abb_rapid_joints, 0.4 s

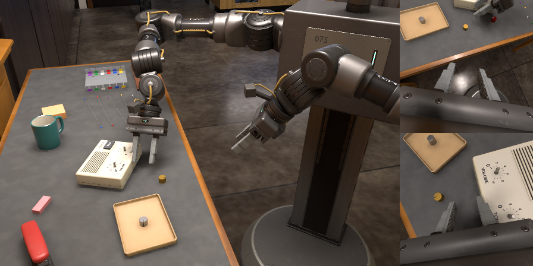R joints 69 82 -81 122 -43 -18 100, 495 -421 42, 58 22 -78, 35 -94 -1, 40. L joints 89 2 -77 108 -69 -14 -65, 441 -149 158, 14 -60 -78, -97 -24 0, 44. Torso joints 644. Camera 1144 159 654, -73 -44 -52, -51 86 0
T_ROB_R: MoveAbsJ [69.1,82.1,-81.4,122.4,-42.6,-18.4,99.9], vmax, fine, tool0;
T_ROB_R: g_MoveTo 39.7;
T_ROB_L: MoveAbsJ [89.2,2.4,-76.7,107.8,-68.6,-14.4,-64.8], vmax, fine, tool0;
T_ROB_L: g_MoveTo 44.2;
Set_torso [644.3];

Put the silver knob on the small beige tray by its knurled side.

T_ROB_R: MoveAbsJ [76.6,83.1,-75.7,130.6,-57.8,-19.6,115.9], vmax, fine, tool0;
T_ROB_R: g_MoveTo 40.1;
